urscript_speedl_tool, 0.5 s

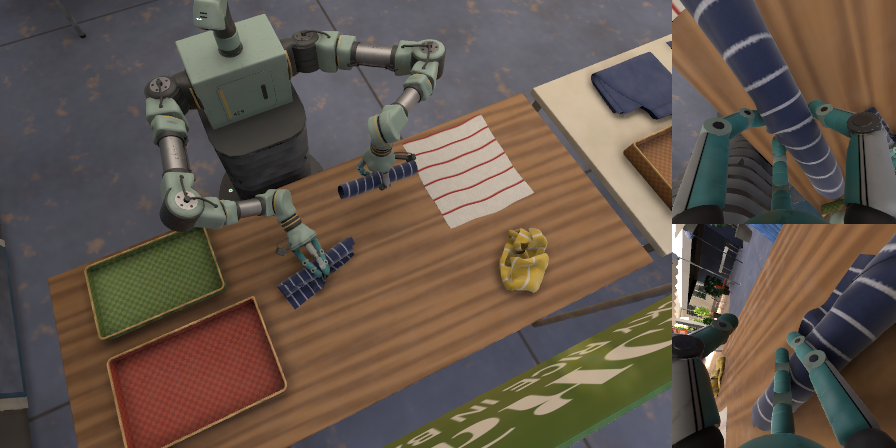R -41 1145 313, 53 42 -74, -25 91 34, 46, tips 0 -64 147, 11 6 155, -15 5 155. L 131 1067 589, 1 100 -3, 41 -3 -91, 45, tips 0 39 148, 19 -18 145, -19 -18 144. Base. Camera 1203, 0 93 37, 100 -1 0

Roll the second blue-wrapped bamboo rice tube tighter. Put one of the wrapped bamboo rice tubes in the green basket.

speedl(in_tool([-0.001, -0.012, 0.038, 0.00, 0.00, 0.00]), a=5) # right
rq_move(166) # right
set_thumb([0.000, 0.000, 0.000]) # right
set_index([0.000, 0.000, 0.000]) # right
set_middle([0.000, 0.000, 0.000]) # right
speedl(in_tool([0.000, 0.000, 0.000, 0.00, 0.00, 0.00]), a=5) # left
rq_move(201) # left
set_thumb([0.000, 0.000, 0.000]) # left
set_index([0.000, 0.000, 0.000]) # left
set_middle([0.000, 0.000, 0.000]) # left
set_base([0.000, 0.000, 0.000])
